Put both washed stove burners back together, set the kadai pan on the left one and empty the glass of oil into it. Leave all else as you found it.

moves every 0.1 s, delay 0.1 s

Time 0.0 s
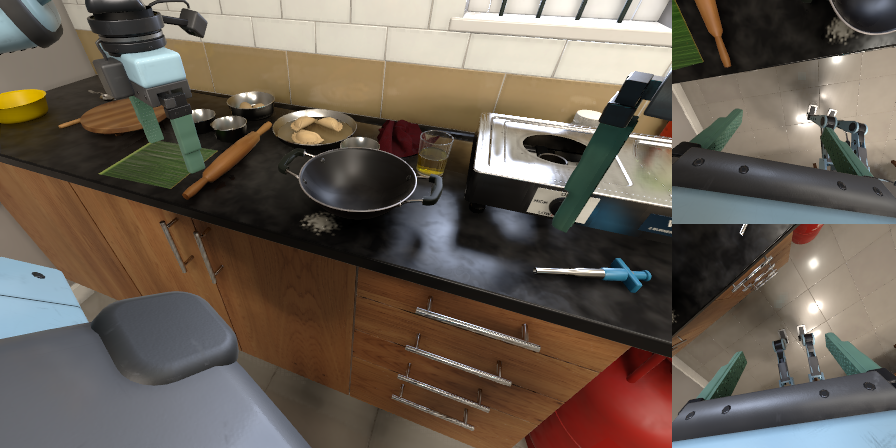C541 R546534278500600501572501430110e586498214 L441554347500600499572500431110e377518308 E544541

hold
E491501
E468502
E435505
E403507
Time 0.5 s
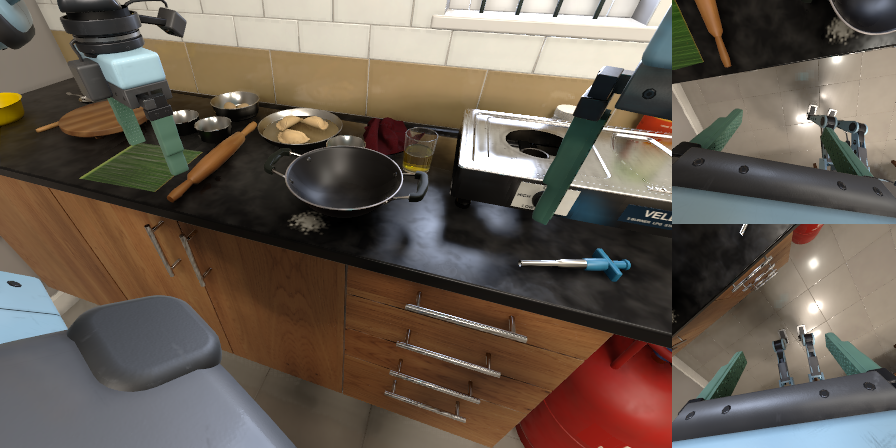C541 R542534282500600501577501436110e586498221 L432554343500600499577500436110e371517299 E539541

E378509
E366510
E368510
E385509
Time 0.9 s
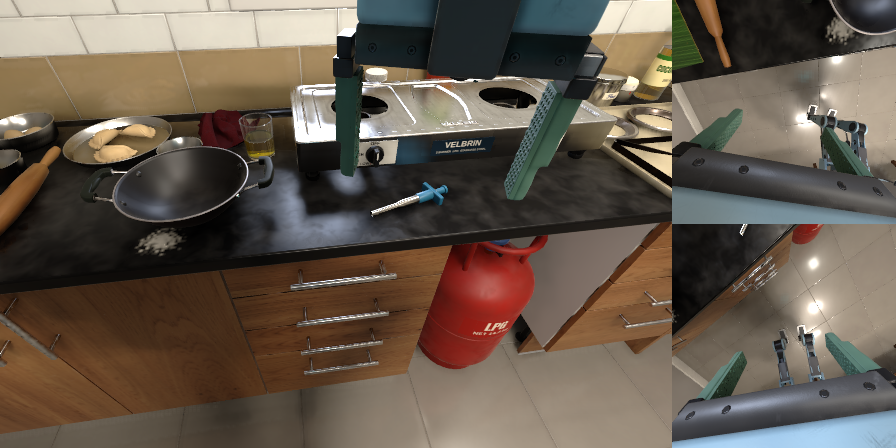C543 R508533298499600500598501482110e576497267 L382553296500600499599500483110e351516227 E510543

E414506
E449504
hold
hold
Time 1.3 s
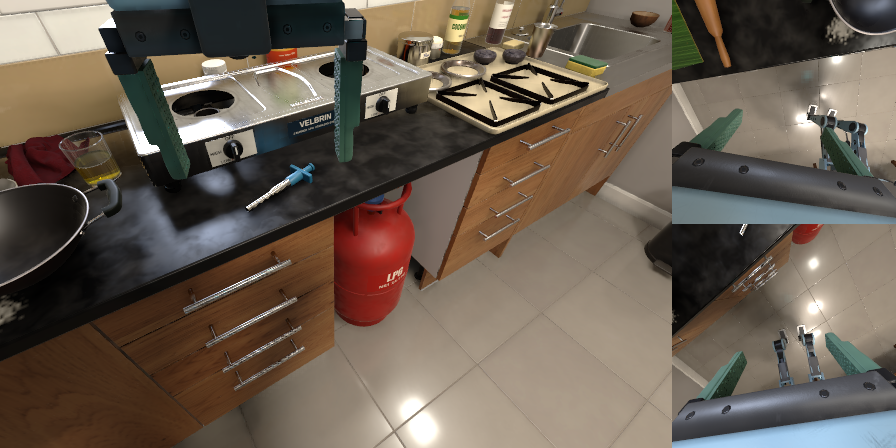C545 R481532298499600500598501518110e556497294 L364552251501600499598500519110e360516177 E489545

hold
hold
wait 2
R510509516500497500486
R520518531500494500500
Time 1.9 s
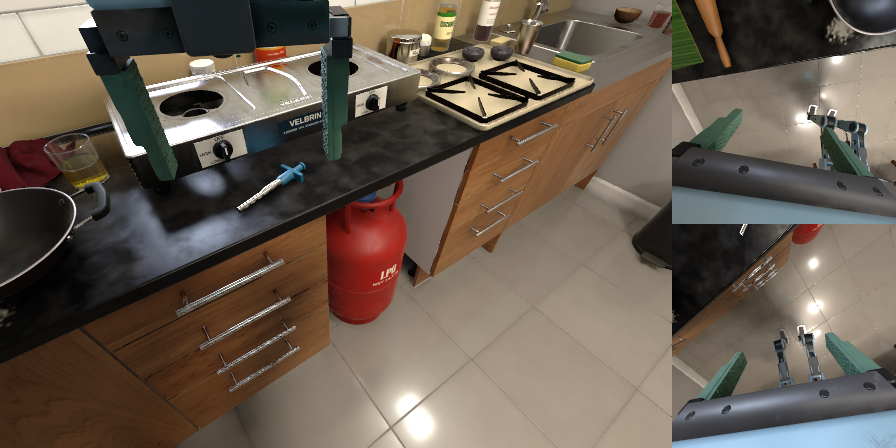C545 R480532298499600500598501520110e555497295 L364552249501600499598500521110e361516174 E488545

R525521537500493500500
R524520537500493500500
R523520536500493499500
R523521536500493499500
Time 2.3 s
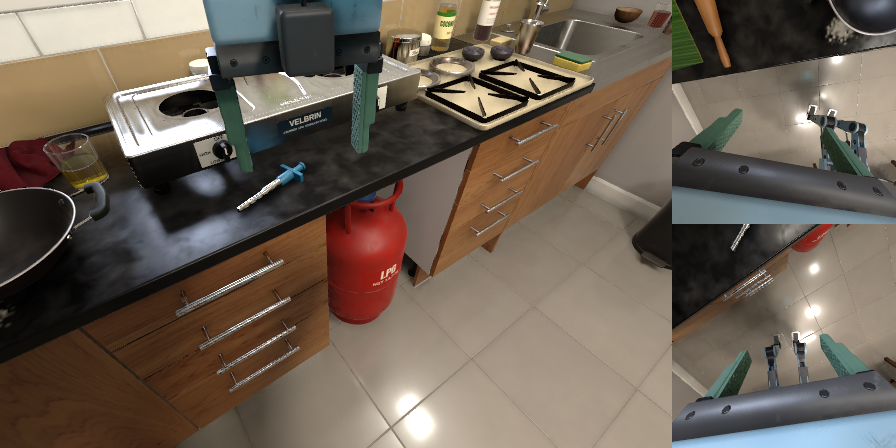C545 R490540313499600500596501530096e563505299 L364552249501600499598499521110e361516174 E488545

R523521537500493500500e516513504
R523521536500493500500
R524520536500493500500
R522519533500494500500
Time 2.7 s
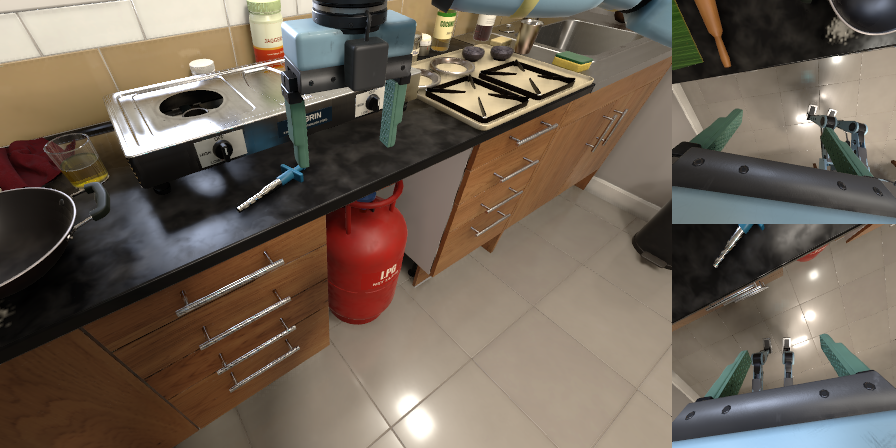C545 R500550329500600500592501540096e570511301 L364552249501600499598499521110e361516174 E488545

R513511521
R504503507501499499500
hold
hold
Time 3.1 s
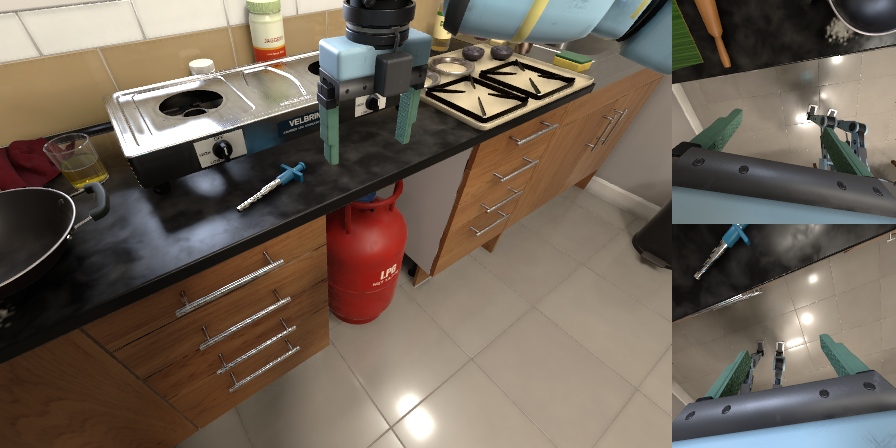C545 R507555338500600500589500545096e573515302 L364552249501600499598500521110e361516174 E488545

hold
hold
hold
L500501501500499499500
L500502502501498498500
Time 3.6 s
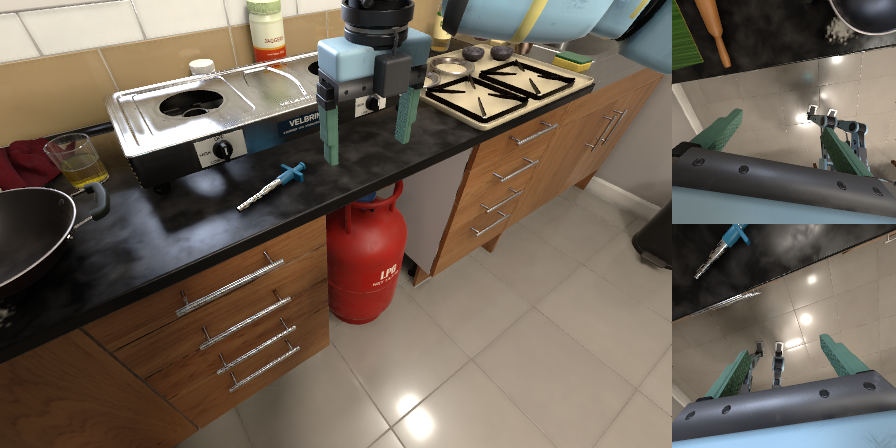C545 R506555338500600500589500545096e573515302 L364552249501600499598500521110e361516174 E488545

L500504504502497497500e496511502
L500506506502495495500e494516504
L500508509502494493500e494516506
L501509511503493492500e494517508
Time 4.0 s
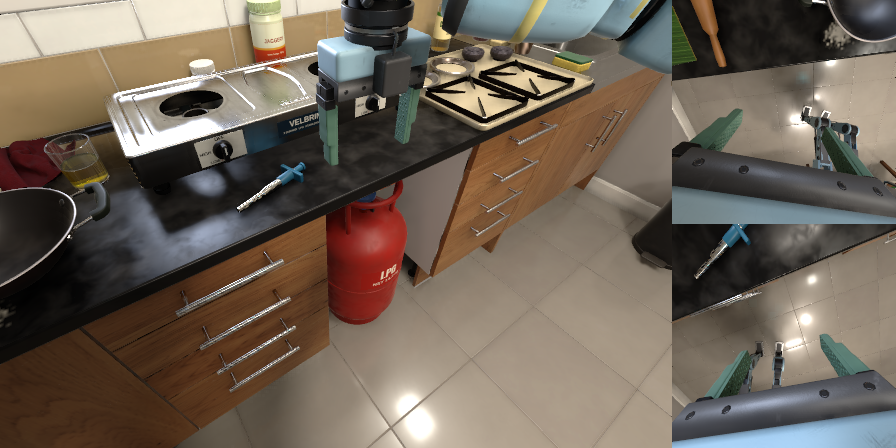C545 R506555338500600500589500545096e573515302 L364554251506600502596494526110e359520175 E488545

L503509514503492491500e493521510
L505510517502492490500e492525514
L507511520502491490500e492527518
L508511524501491489500
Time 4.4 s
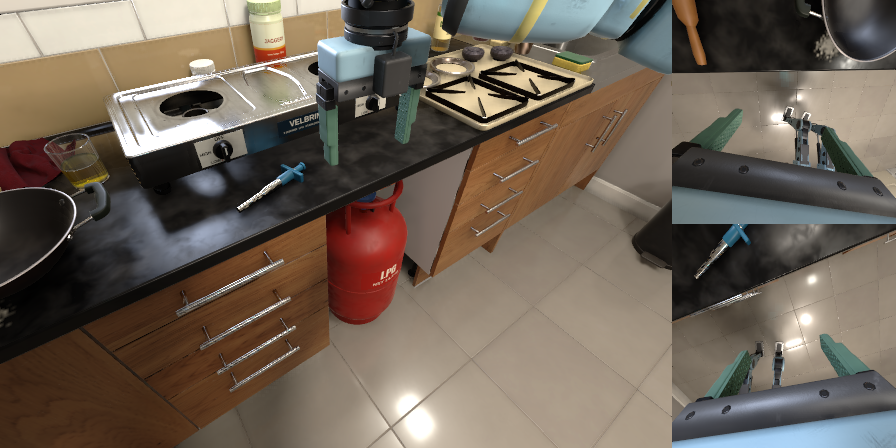C545 R506555338500600500589500545096e573515303 L365558257519598507591480536110e356529180 E488545

L512511527500491488500
L516510531500492487500e495525529
L519507534499492487500e497523534
L523505537497493488500e499518539
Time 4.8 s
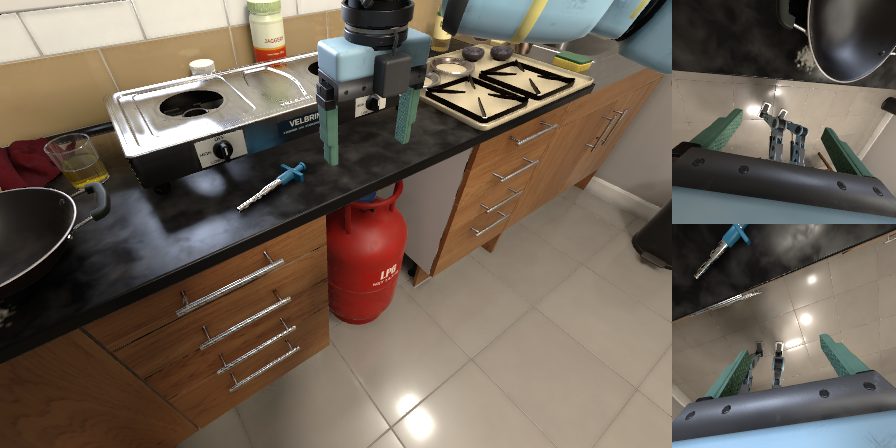C545 R506555338500600500589500545096e573515302 L371563269535593511580464548110e354541191 E488545

L528503539496494489500e502515543
L532499540495494491500e505512546
L536497541493495492500e508506548
L539495541492496494500e512502552
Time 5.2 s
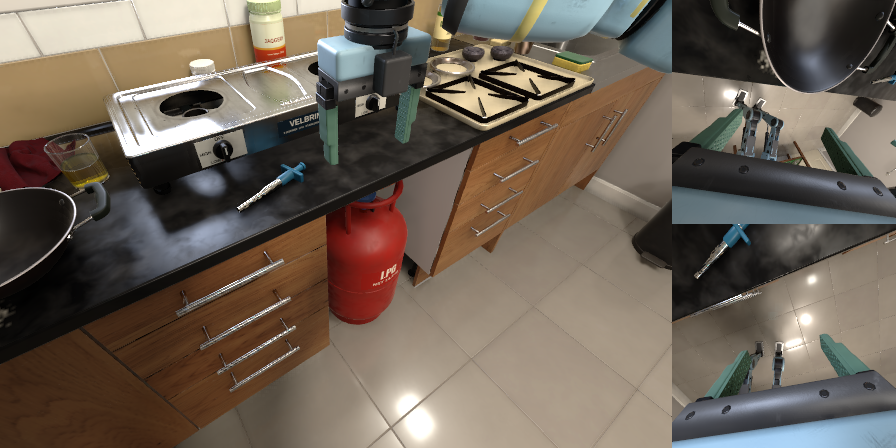C545 R506555338500600500589500545096e573515302 L383564286549587509568455558110e355548210 E488545

L542494541492496496500e515497550
L543494539492496499500e518492548
L544494538491495501500e522488549
L544495536491495503500e525484546
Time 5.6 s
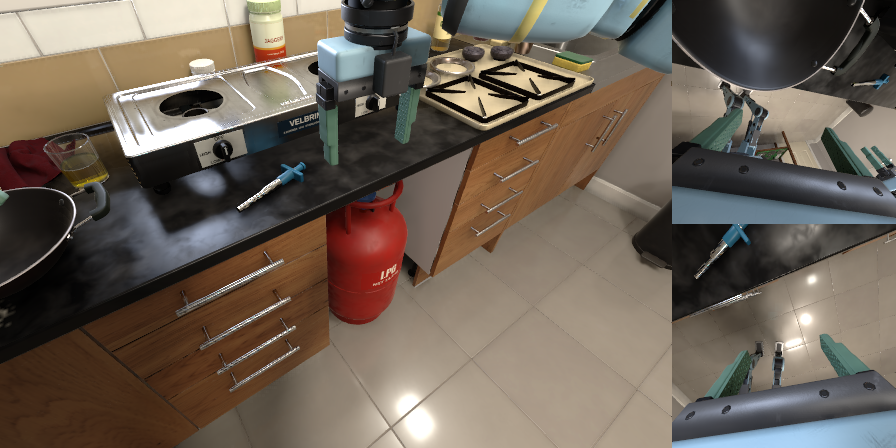C545 R506555338500600500589500545096e573515302 L401562304554584501562460568110e361546233 E488545

L543498534491495505500e528482543
L541499532492494507500e531480541
L538500529493493509500e532479536
L535500527494492510500e533479531
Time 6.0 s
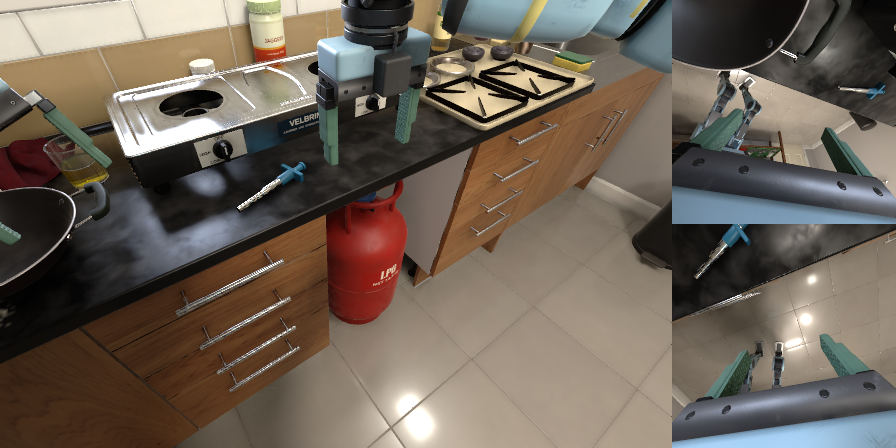C545 R506555338500600500589500545096e573515302 L421560319548588492558475577110e374538253 E488545

L532501524495492511500e533477527
L529500522497492512500e533478523
L525498520498492513500e534479519
L523495519500492512500e533477516
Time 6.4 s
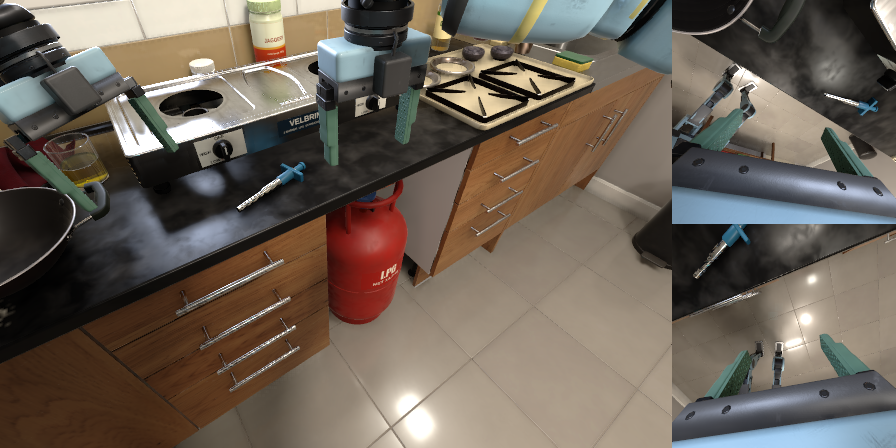C545 R506555338501600500589500545096e573515302 L435561330533594490551491585110e389529266 E488545

L519496516501492512500e531481514
L516494514502493511500e528482510
L513495512502493510500e526484508
L511493511503493509500e522486505
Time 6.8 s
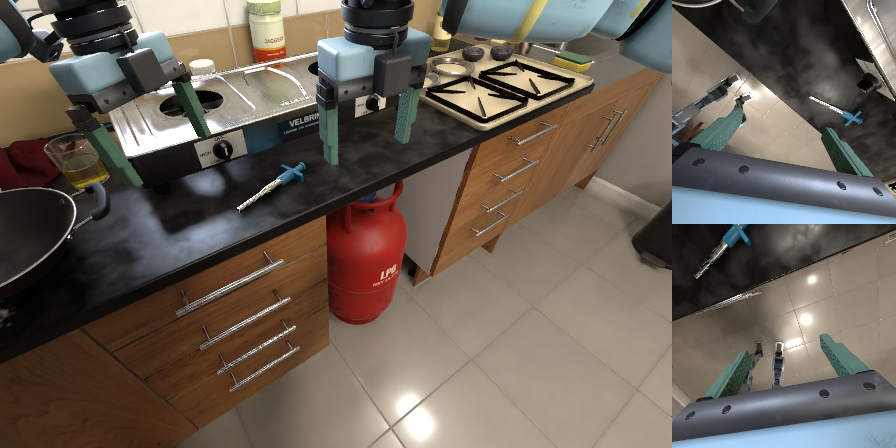C545 R506555338500600500589500545096e573515302 L444559337516598493542500591110e403520272 E488545

L509493509503494508500e520487504
L507495507503496507500
L506495506502497505500
L504496504502497503500
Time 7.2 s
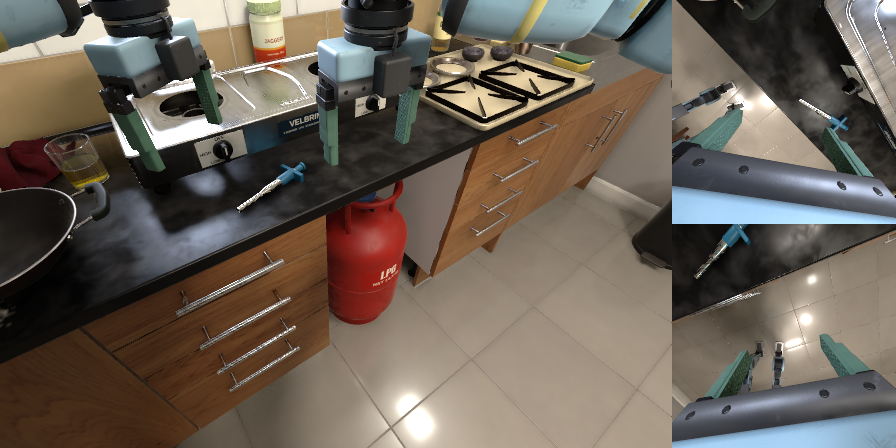C545 R506555338500600500589500545096e573515302 L448556341504600498534500594110e412514274 E488545

L502498503501498502500
hold
hold
hold
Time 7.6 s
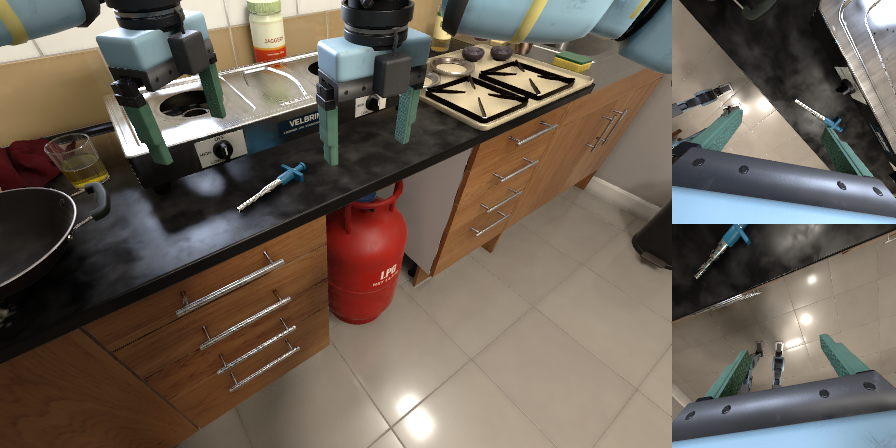C545 R506555338500600500589500545096e573515302 L449555343500600500531500595110e416514274 E488545

hold
B500499500
B501498500
B502497501
B502495501
L500500500 B502494501
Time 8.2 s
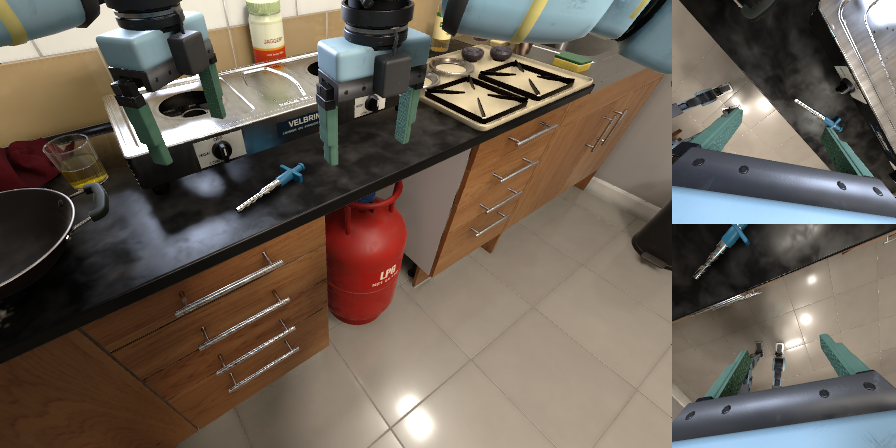C545 R506555338500600500589500545096e573515303 L449555343500600500531500595110e415514274 E488545

B503493501
B504491502
B504490502
B504489502
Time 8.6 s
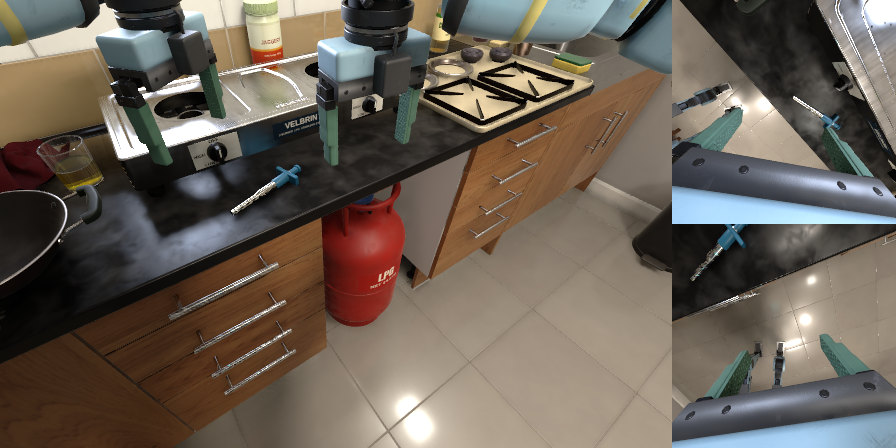C545 R506555338500600500589500545096e573515303 L449555342500600500531500595110e415514274 E488545

B505488502
B506487503
B506486503
B506485503
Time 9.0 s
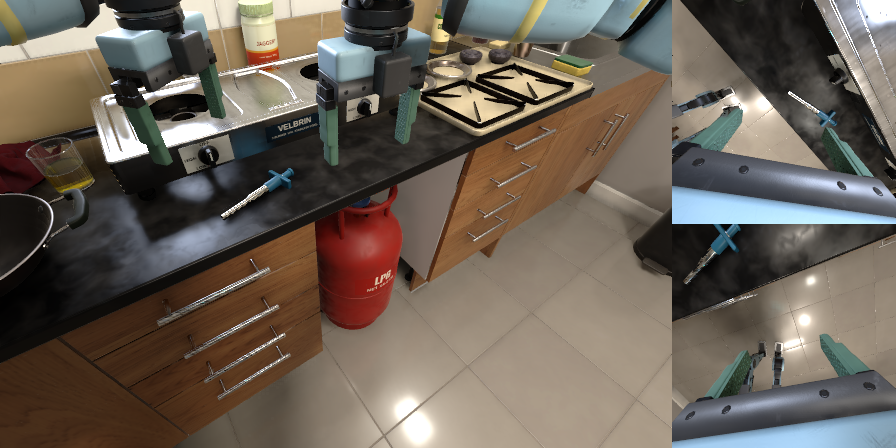C545 R506555338500600500589500545096e573515303 L449555342500600500531500595110e415514274 E488545

B507483503
B507482503
B508481503
B508480504
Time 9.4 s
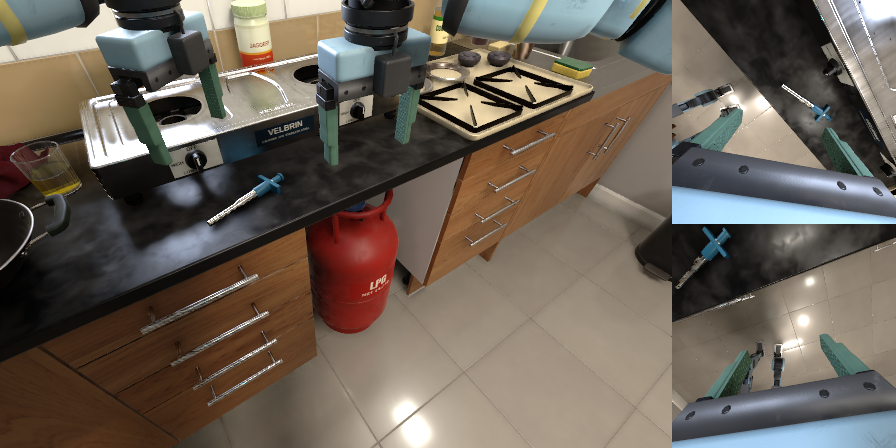C545 R506555338500600500589500545096e573515302 L449555342500600500531500595110e415514274 E488545

B509479504
B509478504
B510477504
B510476505
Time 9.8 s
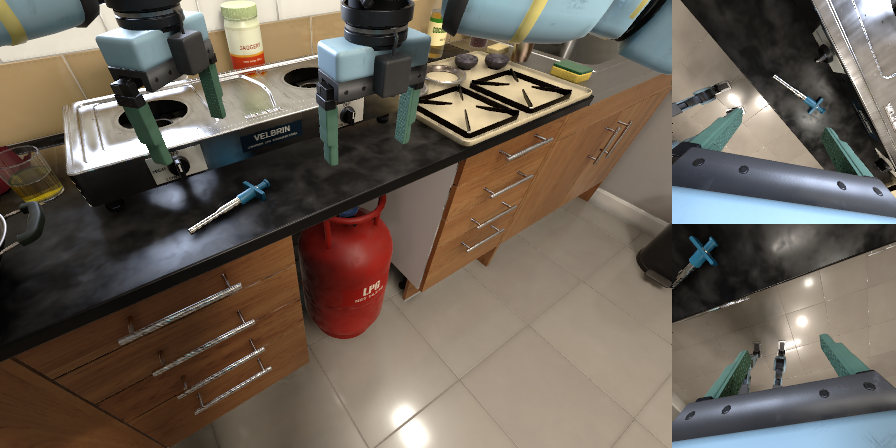C545 R506555338500600500589500545096e573515302 L449555342500600500531500595110e415514274 E488545

B510475505
B511474505
B512473505
B512472505
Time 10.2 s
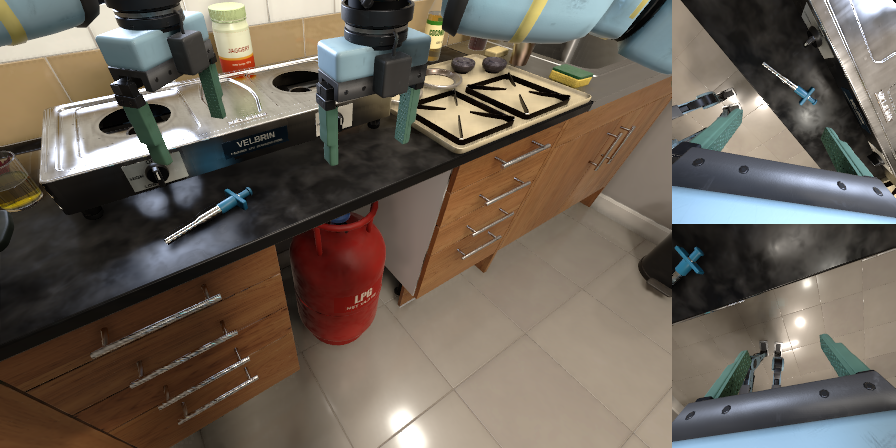C545 R506555338500600500589500545096e573515303 L449555343500600500531500595110e415514274 E488545

B512471506
B512470506
B513469506
B513469506
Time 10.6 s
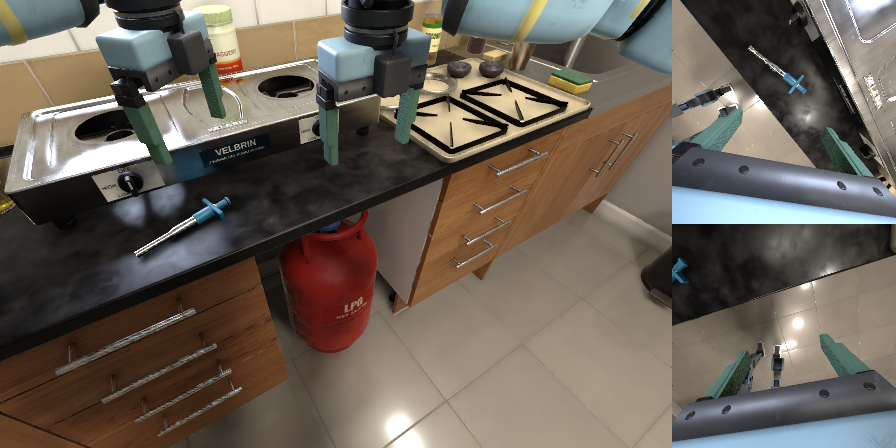C545 R506555338500600500589500545096e573515303 L449555342500600500531500595110e415514274 E488545

B513468506
B514467506
B514466506
B514465507
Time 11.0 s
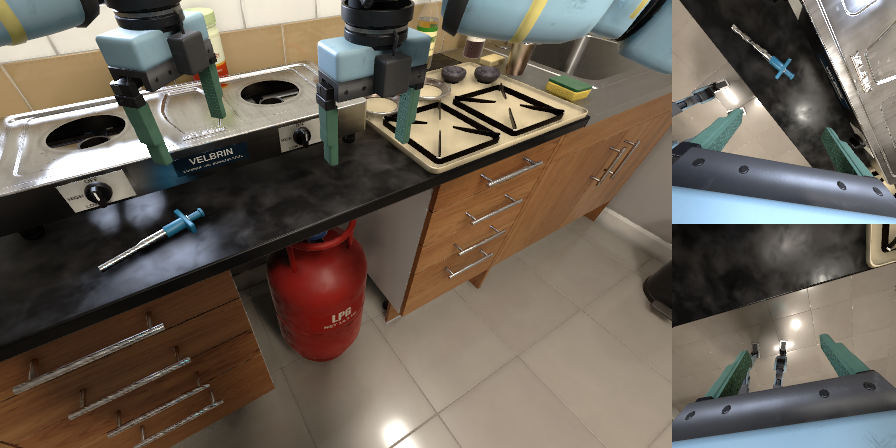C545 R506555338500600500589500545096e573515303 L449555343500600500531500595110e415514274 E488545

B515465507
B515465507
B515464507
B515463507
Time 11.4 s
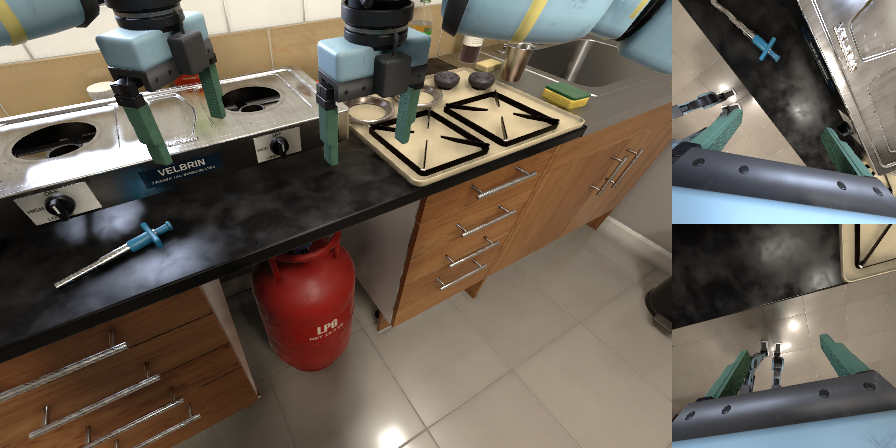C545 R506555338500600500589500545096e573515302 L449555342500600500531500595110e415514274 E488545

B516463507
B516463507
B516462507
B516461507
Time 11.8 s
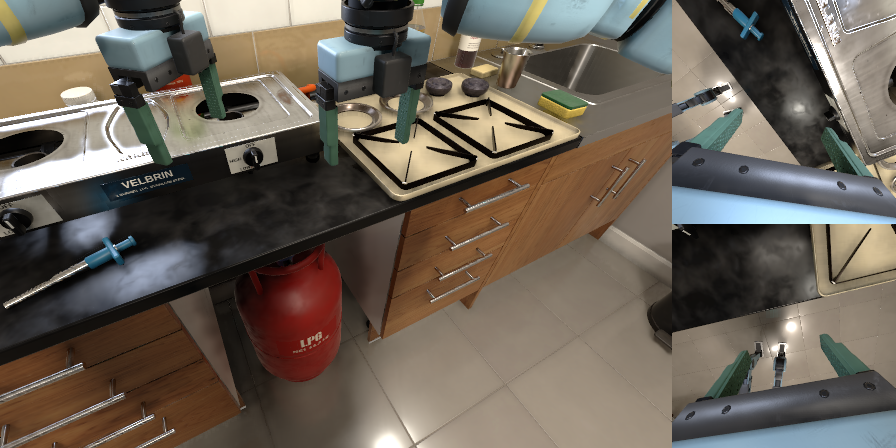C545 R506555338500600500589500545096e572515302 L449555342500600500531500595110e415514274 E488545

B516461507
B516461507
B517460508
B517460508
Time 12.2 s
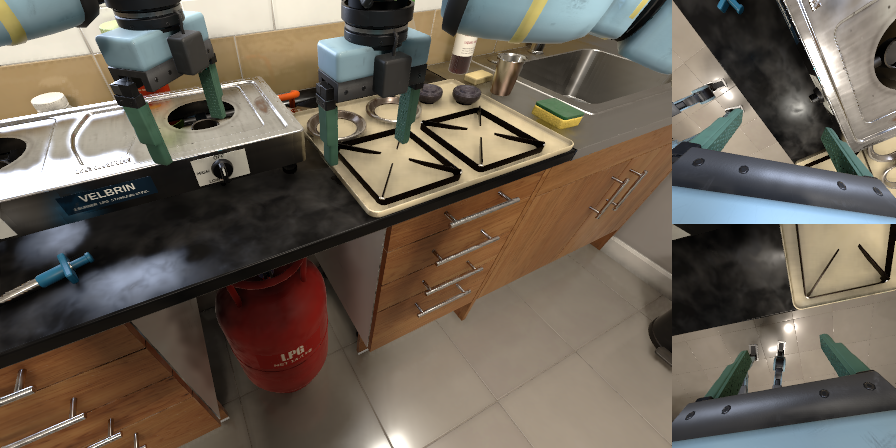C545 R506555338500600500589500545096e572515302 L449555342500600500531500595110e415514274 E488545

B517460508
B517460507
B517459508
B517459508
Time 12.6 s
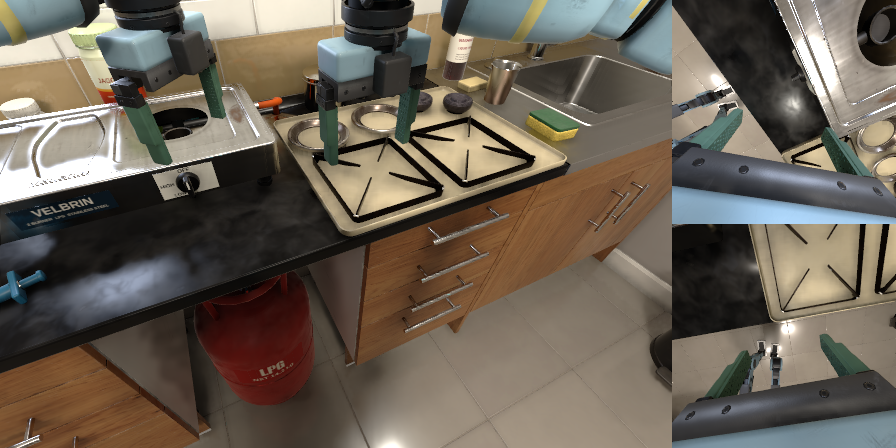C545 R506555338500600500589500545096e573515302 L449555342500600500531500595110e415514274 E488545

B517459508
B517460507
B517460507
B517460508
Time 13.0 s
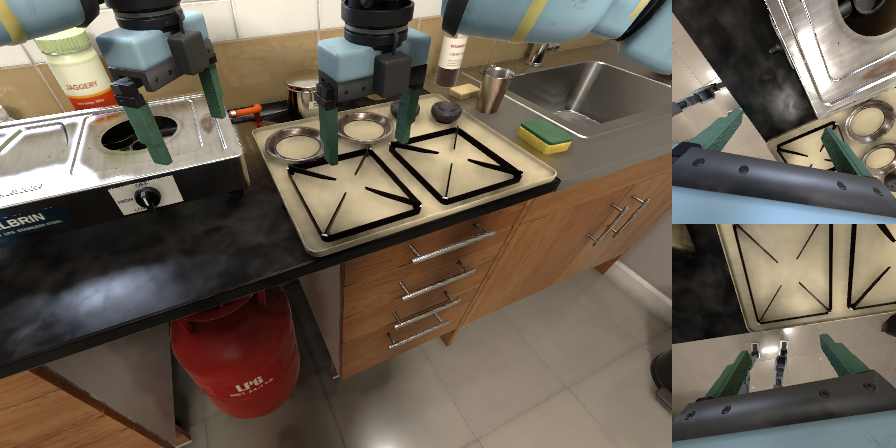C545 R506555338500600500589500545096e572515302 L449555342500600500531500595110e415514274 E488545

B517459508
B517459508
B517460508
B516460507
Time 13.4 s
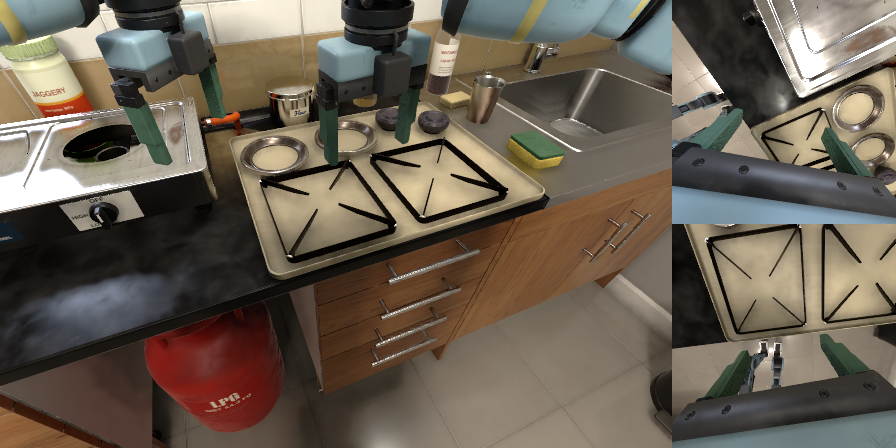C545 R506555338500600500589500545096e573515302 L449555342500600500531500595110e415514274 E488545

B516460507
B517461508
B517461508
B516461507
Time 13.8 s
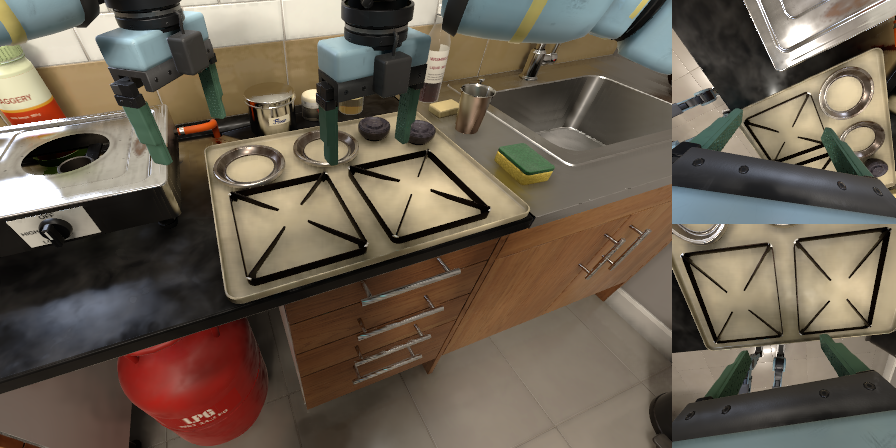C545 R506555338500600500589500545096e572515303 L449555342500600500531500595110e415514274 E488545

B516461507
B516462507
B516463507
B516463507
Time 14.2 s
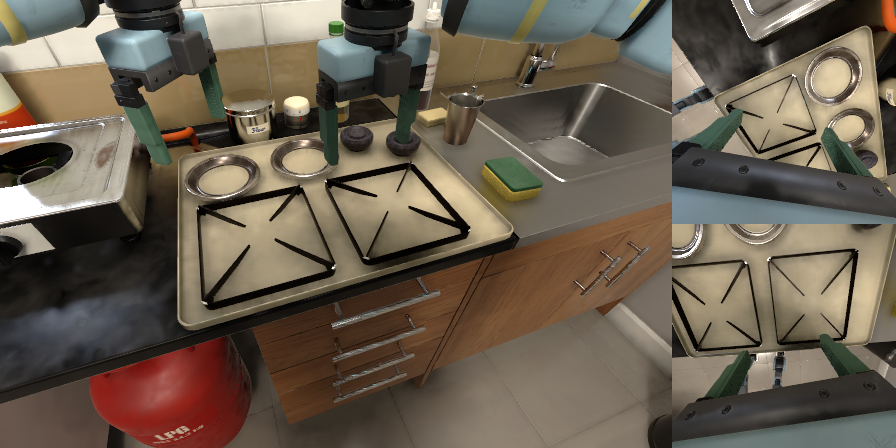C545 R506555338500600500589500545096e572515303 L449555342500600500531500595110e415514274 E488545

B515463507
B515463507
B515465507
B515466507
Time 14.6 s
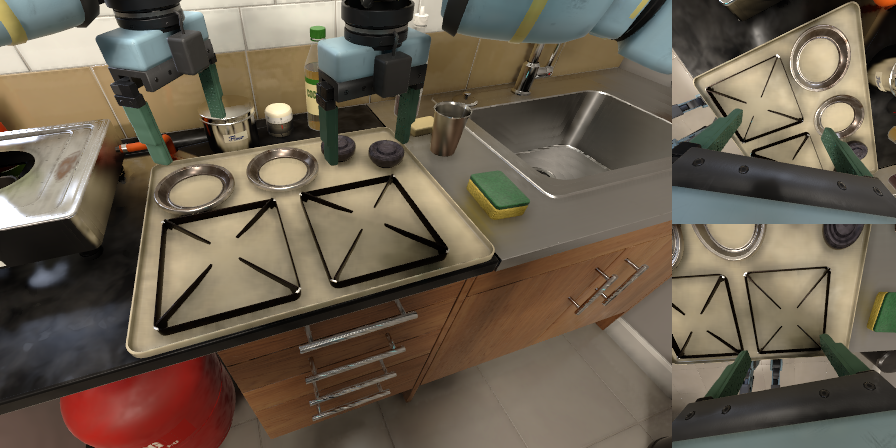C545 R506555338500600500589500545096e572515302 L449555342500600500531500595110e415514274 E488545

B514466507
B514466506
B514467506
B513468506
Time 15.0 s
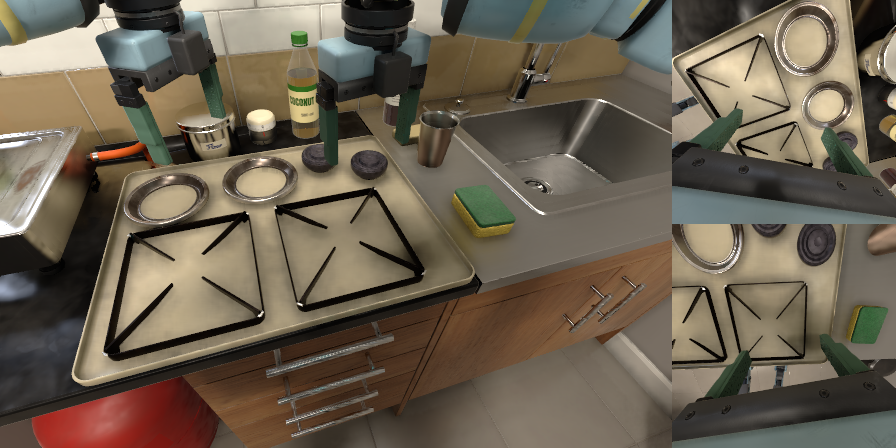C545 R506555338500600500589500545096e573515302 L449555342500600500531500595110e415514274 E488545

B513469506
B513470506
B512470506
B512471505
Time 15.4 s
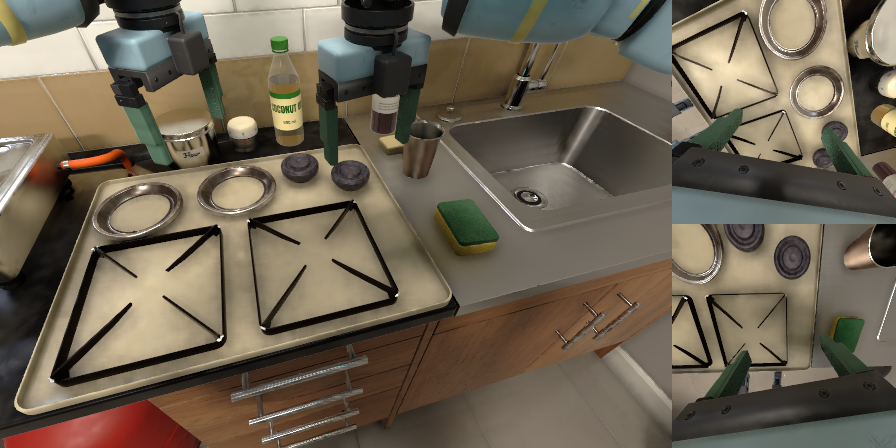C545 R506555338500600500589500545096e573515303 L449555342500600500531500595110e415514274 E488545

B512472505
B511473505
B511474505
B510475505
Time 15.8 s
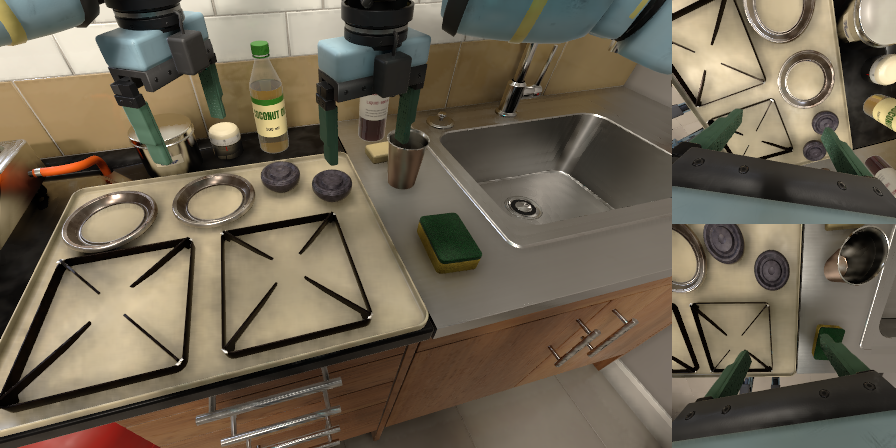C545 R506555338500600500589500545096e573515302 L449555342500600500531500595110e415514274 E488545

B510476505
B510477504
B509478504
B508479504
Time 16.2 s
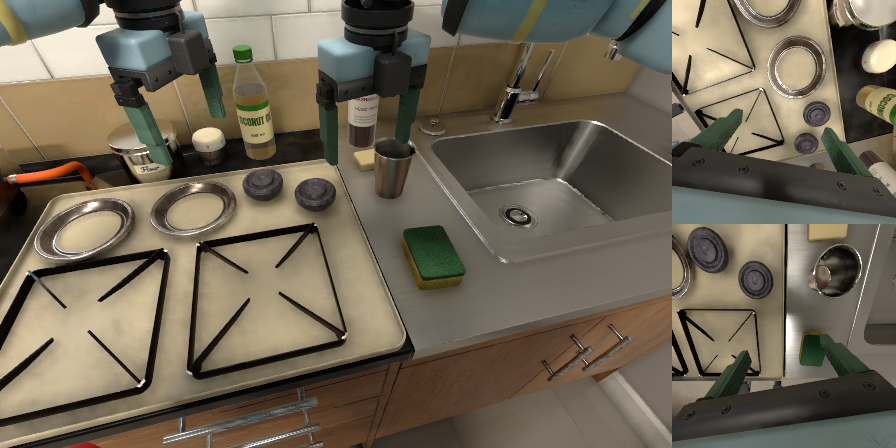C545 R506555338500600500589500545096e573515302 L449555342500600500531500595110e415514274 E488545

B508480504
B508482503
B507483503
B507483503
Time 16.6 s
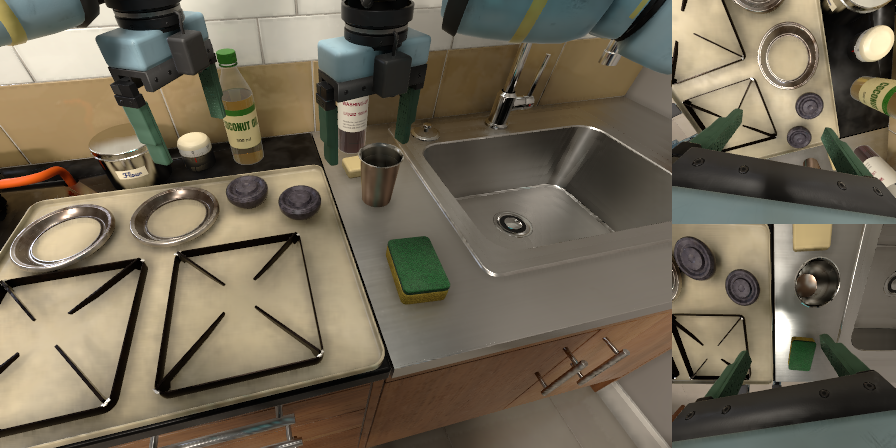C545 R506555338500600500589500545096e572515303 L449555342500600500531500595110e415514274 E488545

B507484503
B506486503
B505487503
B505488502
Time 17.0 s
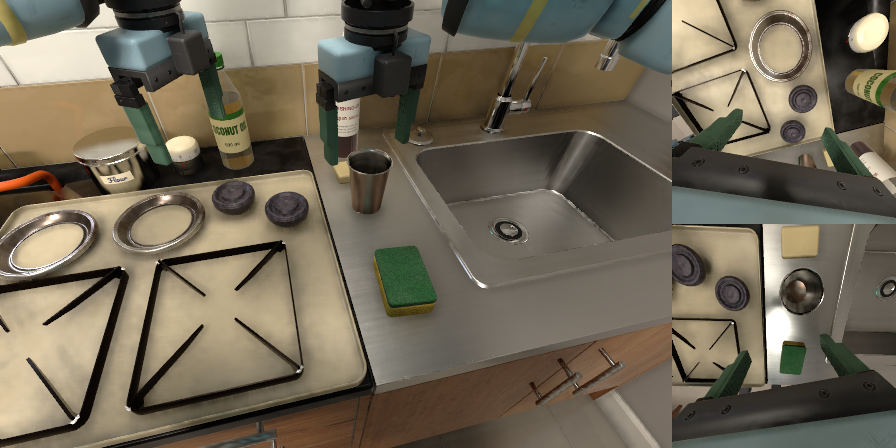C545 R506555338500600500589500545096e572515302 L449555342500600500531500595110e415514274 E488545

B504490502
B504491502
B503492502
B503493501
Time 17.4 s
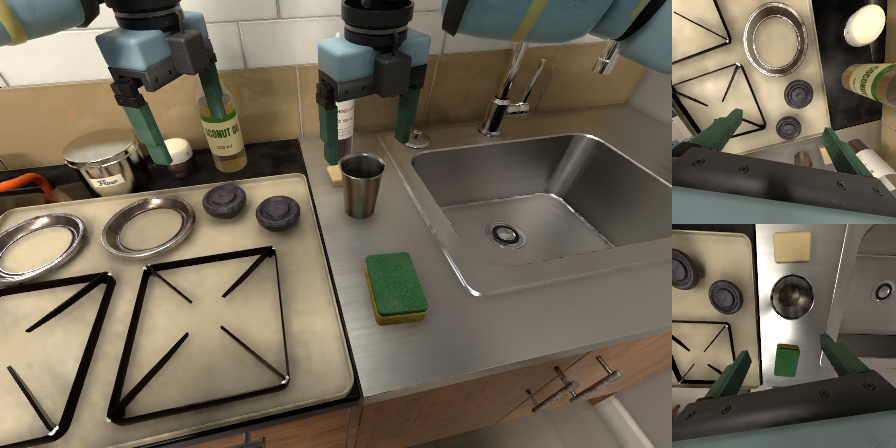C545 R506555338500600500589500545096e572515302 L449555342500600500531500595110e415514274 E488545

B502494501
B502495501
B502497500
B501498500
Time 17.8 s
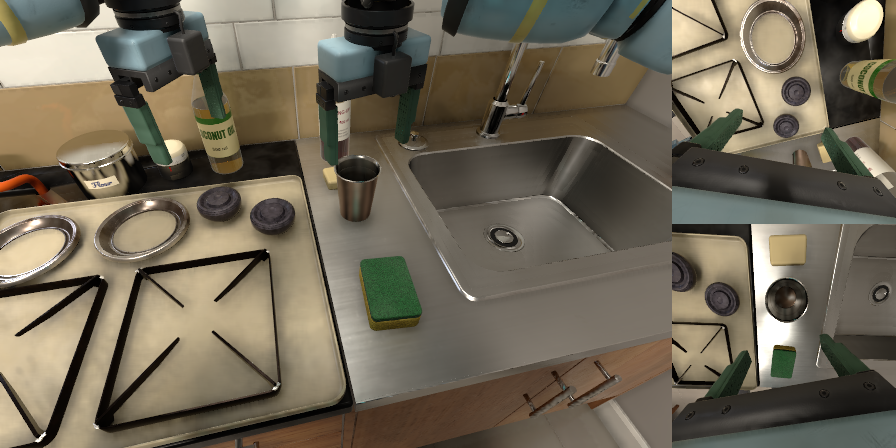C545 R506555338500600500589500545096e572515302 L449555342500600500531500595110e415514274 E488545

hold
hold
hold
hold
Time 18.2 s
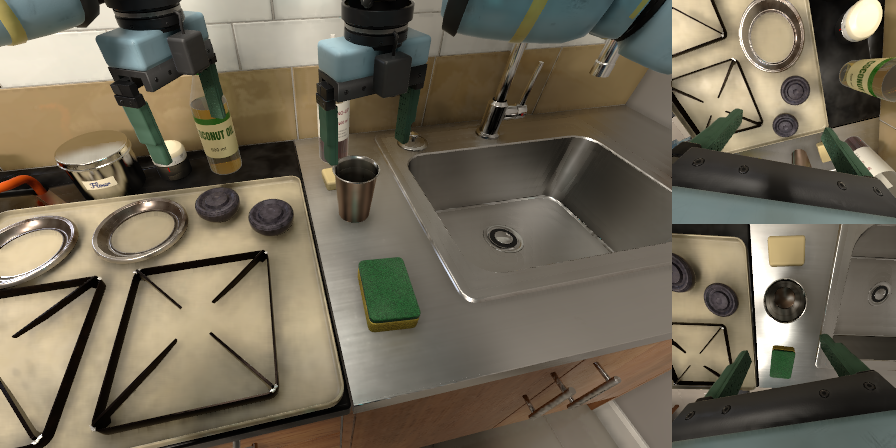C545 R506555338500600500589500545096e573515303 L449555342500600500531500595110e415514274 E488545

L499518507500500500486
L498535513
L498543515500499500500
L498538514
